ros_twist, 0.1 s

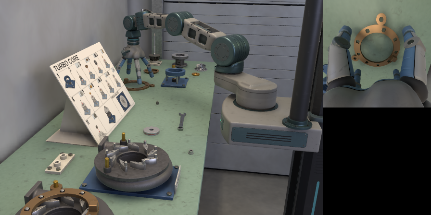R 624 -418 51, 0 0 -100, 53 -85 0, 160, tips 0 -94 158, 94 0 158, 0 93 157, -93 0 158. Base. Camera 160 1299 555, 17 -92 -35, -98 -19 1

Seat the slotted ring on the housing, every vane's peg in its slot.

twist: {linear: {x: 0.000, y: 0.000, z: 0.000}, angular: {x: 0.00, y: 0.00, z: 0.00}}
gripper: {position: 0.160}
thumb: {thumb_x: 0.000, thumb_y: 0.000, thumb_z: 0.000}
index: {index_x: 0.000, index_y: 0.000, index_z: 0.000}
middle: {middle_x: 0.000, middle_y: 0.000, middle_z: 0.000}
ring: {ring_x: 0.000, ring_y: 0.000, ring_z: 0.000}
cmd_vel: {linear: {x: 0.000, y: 0.000}, angular: {z: 0.00}}
